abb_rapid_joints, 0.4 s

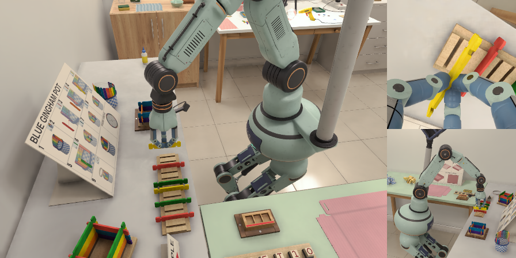R joints -15 17 107 -4 44 -68, 434 116 85, 3 0 -100, 8 100 1, 0, tips 0 -10 146, 5 4 145, -5 4 145. Torso joints 191. Base. Camera 481 720 674, -18 -73 -66, -97 23 1
MoveAbsJ [-14.8,16.9,107.5,-4.3,43.6,-67.6], vmax, fine, tool0;
g_MoveTo 0.0;
Set_thumb [0.0,-9.6,145.7];
Set_index [4.8,4.0,145.4];
Set_middle [-4.9,4.1,145.0];
Set_torso [191.3];
Set_base [0.0,0.0,0.0];

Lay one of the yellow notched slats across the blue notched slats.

MoveAbsJ [-11.5,7.5,113.7,-3.4,33.8,-61.8], vmax, fine, tool0;
g_MoveTo 35.3;
Set_thumb [0.0,17.9,126.5];
Set_index [-25.6,-14.8,115.0];
Set_middle [25.6,-14.8,115.0];
Set_base [-0.2,-0.1,0.0];
